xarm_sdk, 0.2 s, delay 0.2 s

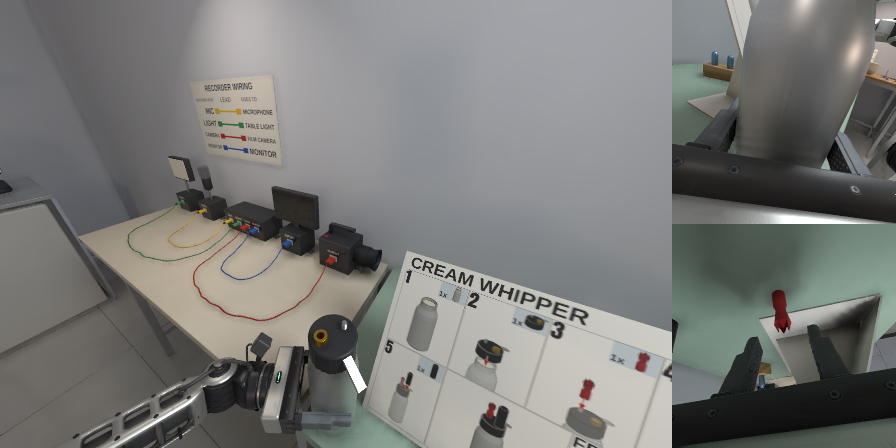R 145 -555 82, 36 47 -81, -79 61 0, 50. L 331 -48 80, -15 -99 1, -99 15 0, 78. Base. Camera 131 -11 499, 88 -11 -47, -12 -99 0
right.set_servo_cartesian([145.3, -554.9, 81.7, 179.9, 36.0, -127.5])
right.set_gripper_position(384)
left.set_servo_cartesian([331.2, -48.0, 79.6, -14.8, -89.5, 96.2])
left.set_gripper_position(600)
base.move(0.0, 0.0, 0.0)

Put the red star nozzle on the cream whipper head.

right.set_servo_cartesian([150.2, -548.9, 58.1, 179.9, 35.9, -127.6])
left.set_servo_cartesian([331.1, -48.1, 79.7, 1.2, -89.6, 80.2])
left.set_gripper_position(523)
base.move(-0.3, 0.0, 0.0)
